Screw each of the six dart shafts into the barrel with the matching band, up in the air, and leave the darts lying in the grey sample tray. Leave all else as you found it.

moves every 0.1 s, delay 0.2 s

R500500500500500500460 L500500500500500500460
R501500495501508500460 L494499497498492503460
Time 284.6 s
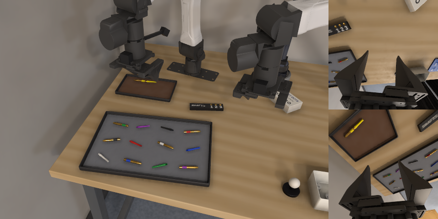C540 R486622438501600500590499456075 L568622410500600501590500455075

R502500487502521501460 L484498492494480507460
R502502469503538502479 L467495487491467518479
R499506448503555503500 L449490481488454532500
R494515426502564504500 L440477477487449547500
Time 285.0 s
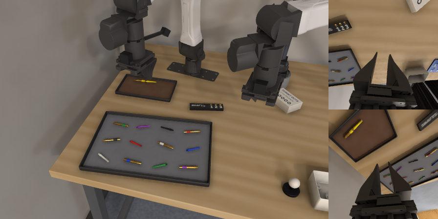C540 R486622438501600500589499454026 L567622410500600501591501458031

R489525411499569505500 L437461473488449561500
R487537411497563505500 L444445473490452571500
R487546418497552505500 L456434476493457576500
R492549441499536504500 L474429481497463577500
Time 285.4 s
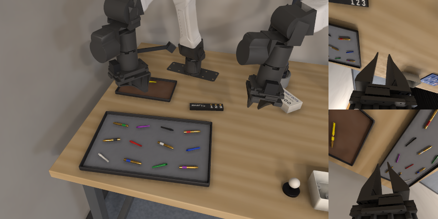C540 R485624424500600501563501423022 L560623407481597488598518489026

R499546470503519501500 L492427485500468577500
R503536490504508499500 L511435490502473572500
R503524500 L527447495504478565500
L534467499
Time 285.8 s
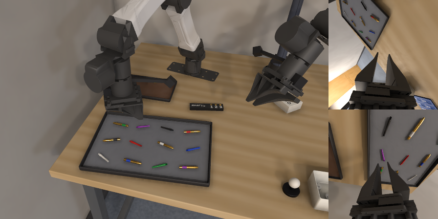C540 R483637406499600502528502404022 L558612402436570467568571518026

L534488503503490532500
R501510502503500500500 L526499504502495518500
L515500503
hold
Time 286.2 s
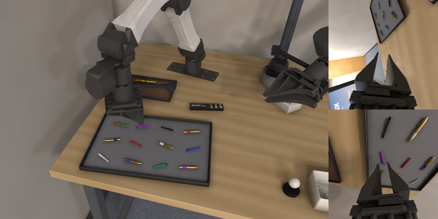C540 R484640406499600503528503404022 L568608402420543458534590527026

R501508501
hold
hold
hold
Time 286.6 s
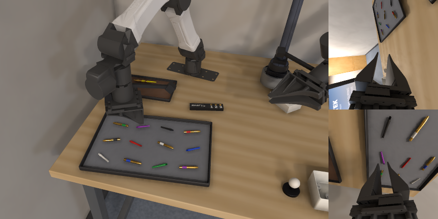C540 R484640406499600504528504404022 L571609403419540458530591528026

hold
R501508500
R500510498500499499500
R499513496499498499500
R497518495498498499500
R495524495497498499500
R496529497
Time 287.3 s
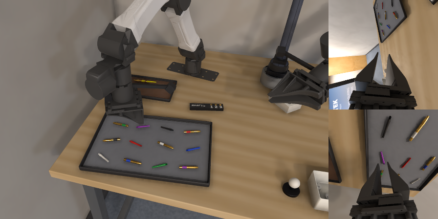C540 R484640406499600504528504404022 L571608403418539458529591528026

R499531500
R501528503501498497500
R501522504502499497500
R501516504
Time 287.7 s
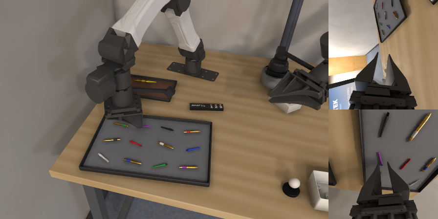C540 R482644405498600501529502404022 L571608403418539458529591528026

hold
hold
R501511504502500498478
hold
hold
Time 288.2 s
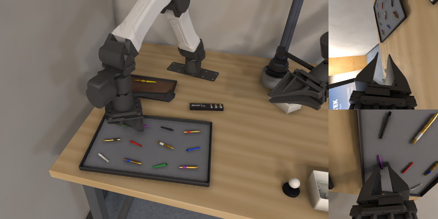C540 R483647405499600501530502405022 L571608403418539458529591528026

hold
hold
hold
R502494504501500499500 L500498501500500501510
R504478504500500499500 L500498501500500500500
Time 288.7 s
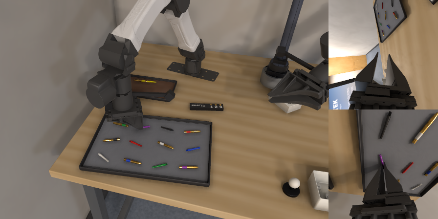C540 R483647405499600501530502405005 L571608403418539458529591528026

R511463499499502497500
R522450493497505495500 L500498501
R543446479493508492500
R566449467489510490500
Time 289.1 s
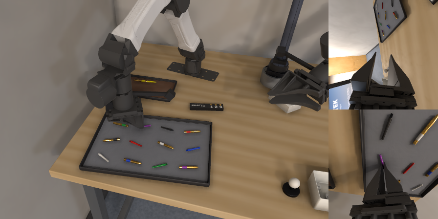C540 R484646406501600503530503405005 L571608403418539458529591528036

R589457460488509487500
R604466458488507485500
R610472466490506483500
R610475477493507481500
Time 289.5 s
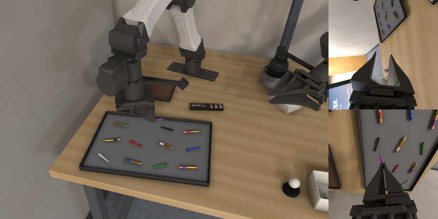C540 R497634398505600495526494404005 L571608403418539458529591528036

R608474487495507481500
R607472495497507481500
R607470502498506482500
R606470510500505483500
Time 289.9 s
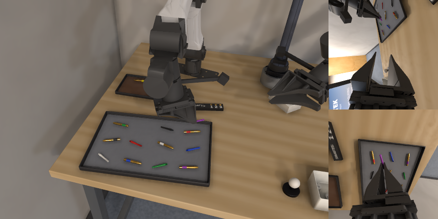C540 R525629393519598490524486404005 L571608403418539458529591528036

R600472517501503485500
R591475521502502487500
R571480521501500491500
R549485518500498494500
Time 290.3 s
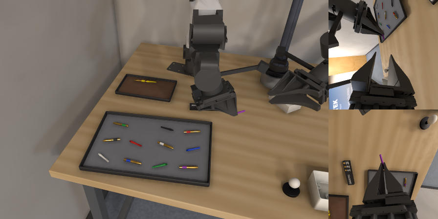C540 R549624395530595490523483404005 L571608403418539458529591528036

R529490512
hold
hold
hold
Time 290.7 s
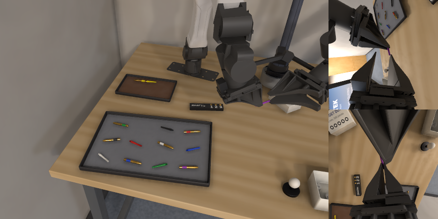C540 R567620400536593493525483405005 L571608403418540458530591528036

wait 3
R502495501500500497500
R501494500502500496500
R499493499503500494500
R498492498504501493500
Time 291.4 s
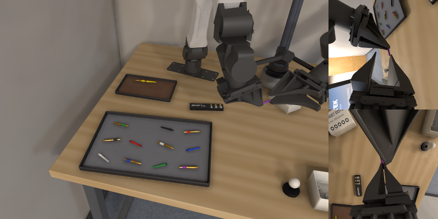C540 R567620400536593493524484404005 L571608403419540458530591528036

R496492496
R494495493503502495500
hold
hold
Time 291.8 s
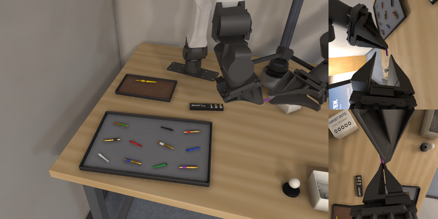C540 R567618400540592494522484404005 L571608403419540458530591528036

hold
hold
hold
R500499497
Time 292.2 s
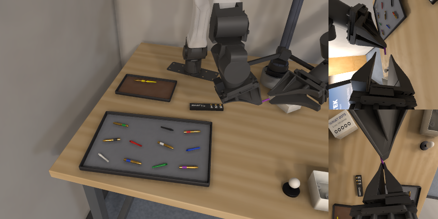C540 R566618400541591495521486403005 L571608403419540458530591528036

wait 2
R503497497500499496500
R506494498500499494500 L499497500500500501490
R509491498501499492500
R510490499501499491500
R509490499501499491500
R507492498
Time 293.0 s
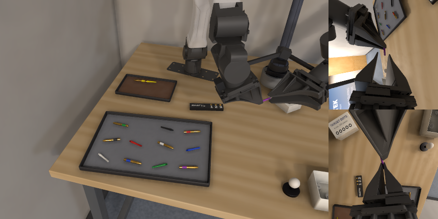C540 R566617400542590495521485403005 L571608403418540458530591528026

hold
hold
hold
R501498497500500498500 L499497501500500500474
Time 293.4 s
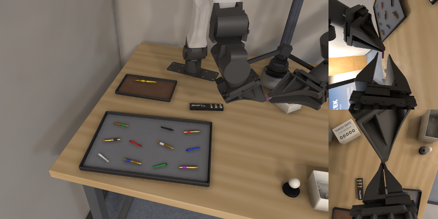C540 R568616400547588496521485403005 L571608403418540458530591528026

hold
hold
hold
hold
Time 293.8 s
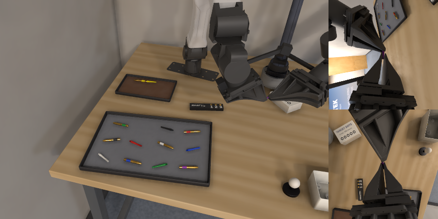C540 R569615400548588496521485403005 L570608403418539458529592528004

hold
R500499497500500499517
hold
hold
hold
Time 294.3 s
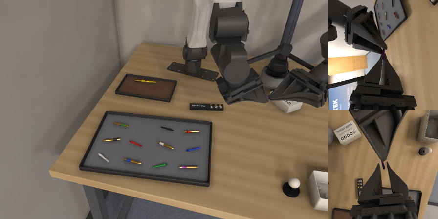C540 R569615400548588496521485403022 L570608403418539458529591528003

R493500498500499501500 L500499500
R481503499502498505500
R464507494503499512500
R444513484504501521500
R428520472504503529500
R418527462504506536500
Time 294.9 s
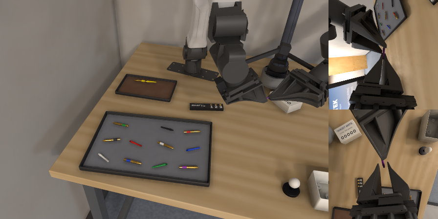C540 R567615400547588497521485403022 L570608403418539458529591528003

R414531455504508540500
R413533450503511542500 L500499501
R415534448501512542500
R418535447499512540500
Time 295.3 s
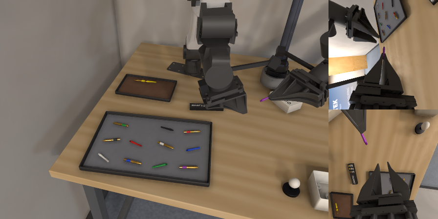C540 R550619390527596495519490402022 L570608403418539458529591528003

R425538448497512535500
R435542451496510528500
R450545464497508519500
R468545483501506510500
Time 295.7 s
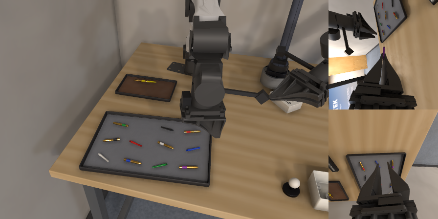C540 R532626375494600493513493401022 L570608403418539458529591528003

R482538496503504504500
R491528502
R496521505504502500500
hold
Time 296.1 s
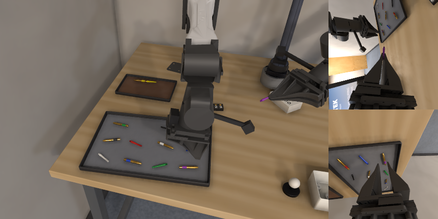C540 R521636368480598492509494401022 L570608403418539458529591528003

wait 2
R497514498501500499500
R497518495500499498500
R495525492
R494532491500498497500
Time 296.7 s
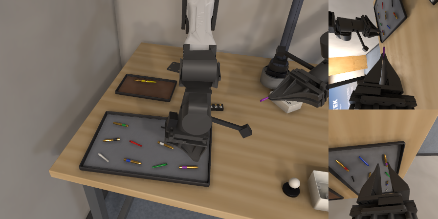C540 R521639369480598494508496400022 L570608403418539458529591528003

R493538494
R492541498503499497500
R493537502504499498500
R495530505504500498500
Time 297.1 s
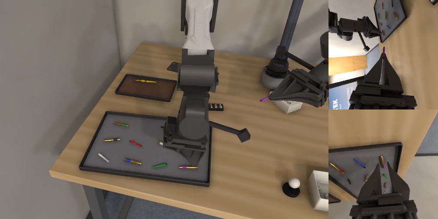C540 R520642367481598492509494401022 L570608403418539458529591528003

R496523505
hold
R497522505504500500478
R497522505504500500500
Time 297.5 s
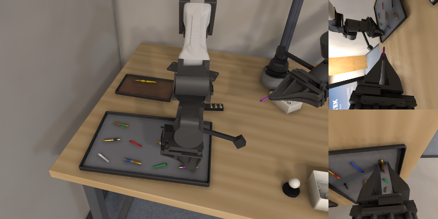C540 R519646367483598493509495401022 L570608403418539458529591528003

hold
hold
hold
hold
hold
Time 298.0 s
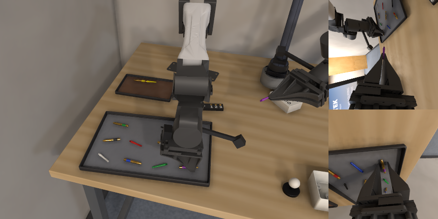C540 R519646367484598493509495401022 L570608403418539458529591528003

hold
hold
hold
R502499504502499500500
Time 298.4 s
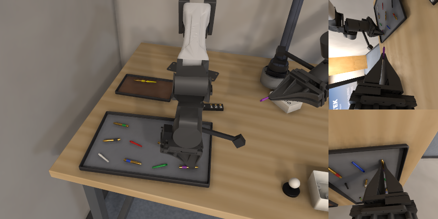C540 R519646368484598494509495401005 L570608403418539458529591528003

R507478506501497499500
R512462511502488498500
R518450518503475496500
R525447526503454493500
R532450533501434490500
R534456537499421489500
R531463536497415490500
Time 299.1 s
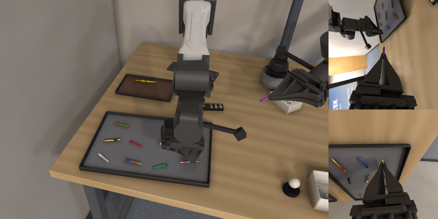C540 R521641370486599496519498402005 L570608403418539458529591528003

R526472536496414491500
R521479533494415492500
R518483529492416492500
R517484525489416492500
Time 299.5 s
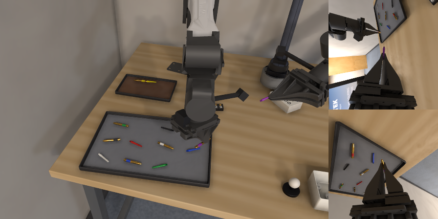C540 R528631379498600491572495430005 L570608403418539458529591528003

R516484521486417492500
R516485517483417491500
R517485513480418491500
R517486509478418491500
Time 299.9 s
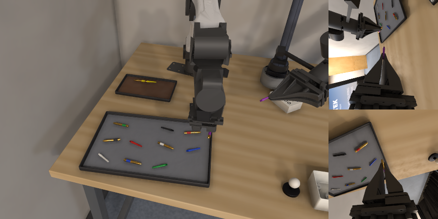C540 R532629387511599491599488488005 L570608403418539458529591528003

R520487506476419491500
R524488503473420491500
R528488501471421491500
R533488500469422491500
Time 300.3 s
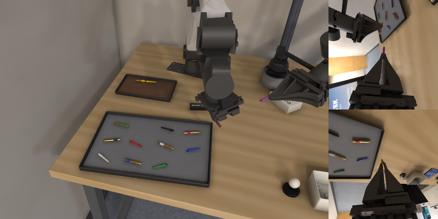C540 R536626392525596491584483551005 L570608403418539458529591528003

R538486500467424491500
R543485500466427490500
R547484503468434491500
R548483506472444491500
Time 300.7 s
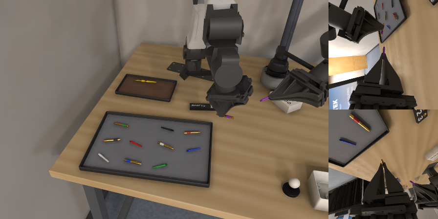C540 R542625394537592491537494593005 L570608403418539458529591528003

R543485509
R535487511487475495500
R524490509
hold
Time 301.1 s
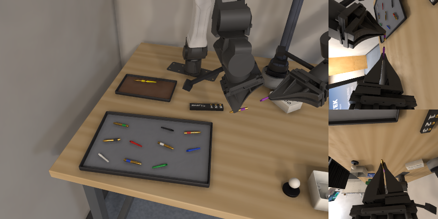C540 R552622396547588493488514598005 L570608403418539458529591528003

hold
hold
hold
hold
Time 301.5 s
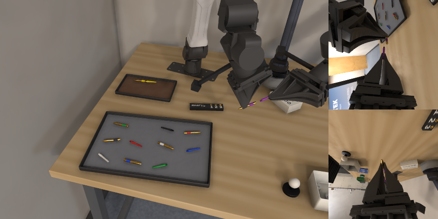C540 R557621398549587494478519596006 L570608403418539458529591528003

hold
R506495502499499497500 L500500502498503499500
R508495503500500496500 L500501505496505497500
R509495504501501495500 L500502507493508496500
R510494505502502494500 L500503509492509495500
L500503509493509496500
hold
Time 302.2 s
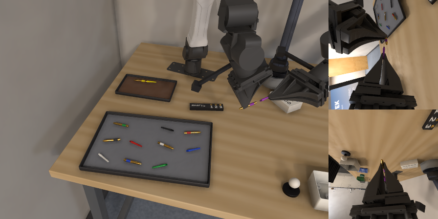C540 R557621398550586495478519596006 L570608403418539458530592526003

hold
hold
hold
hold
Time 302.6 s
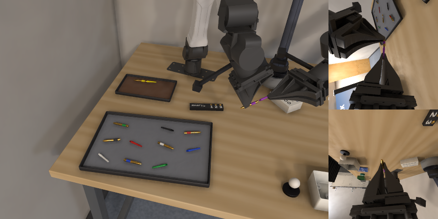C540 R558621398552585495480518596006 L570609405417539461534592519003

R504496503
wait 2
R506495503500500497500
R509494504500499495500
R511494505500499494500
R512493505501499493500
R511493505500499493500
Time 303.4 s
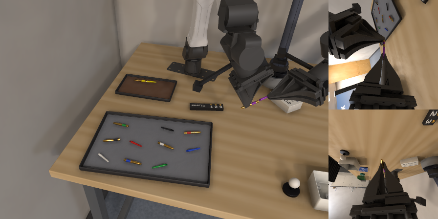C540 R559621399553585495480517597006 L570609405417539461535592519003

hold
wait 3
L499496501480509496500
L497492501460518493500
L497491502441526490500
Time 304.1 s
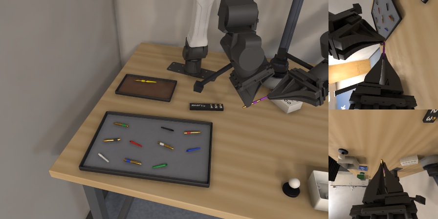C540 R560620399555584496481517597006 L570609405417539461535592518003

R509493503 L496489502426533487500
L496489503418538486500
L496489504412541486500
L497490505409544486500
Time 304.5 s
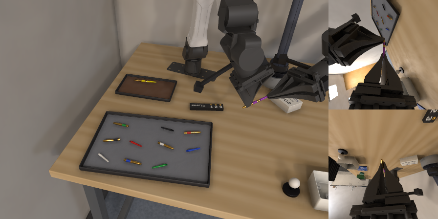C540 R560621399555584496481517597006 L570609405414533462541590485003

L497492506407546487500
L498496507406547487500
R508493503499499496500 L500500508406549487500
L501503508406549488500
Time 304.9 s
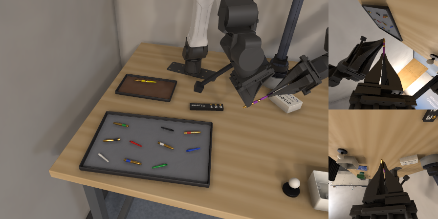C540 R560620399555583497481517597006 L570608406406523473535551422003

L502506507407549488500
L502508507408548489500
L502509506408547490500
L503510505409545491500
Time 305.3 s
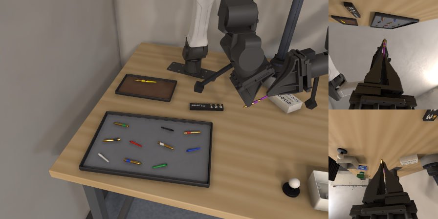C540 R560620399556583497481517597006 L570608407402520494502480402003

L503511504410544492500
L504511501409542491500
R506494502499499497500 L505511498412538491500
R500496500498500501500 L504510497428530492500
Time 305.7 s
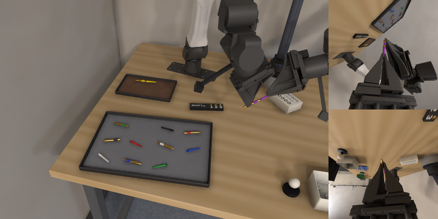C540 R560620399555583497481517597006 L570609408405529511470422444003

R494498499497500505500 L504508496448520493500
R492499498497501506500 L503506496
L503504497481506496500
hold
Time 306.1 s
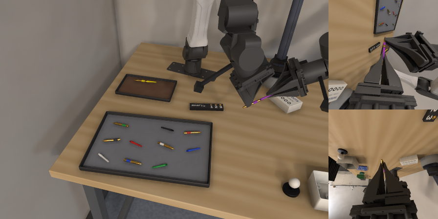C540 R560620399555583497481517597006 L571610408410541513460409512003

L502503497
hold
R493498499498501504500
hold
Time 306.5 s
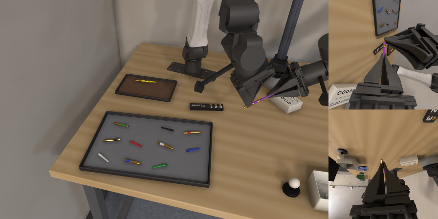C540 R560621399554584496480517596006 L571611408411544512460412527003

hold
R498497500499500501500 L499498499520491501513
R501496501499500499500 L497493499542483504500
R503495501499500498500 L496492500563473506500
L495488500578466508500
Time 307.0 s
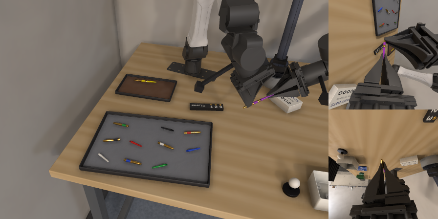C540 R560621399553584496480517596006 L571611408411545512460413528010

L494486501588462510500
L494486502593459511500
L495487501596456511500
L495487501598454512500
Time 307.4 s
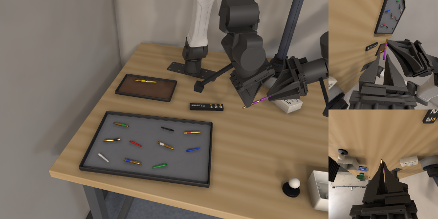C540 R560621399553584496480517596006 L571611407408537511461411476016

L495487499600453513500
L496487498600451515500
L496490497600449515500
L497494496600448515500
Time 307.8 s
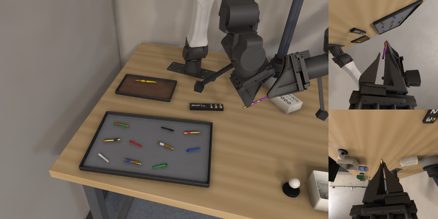C540 R560621399554584496480517596006 L571610407403526501487454412016

L498495494600447516500
L498496493599447518500
L499498492598448518500
L500500492597449519500
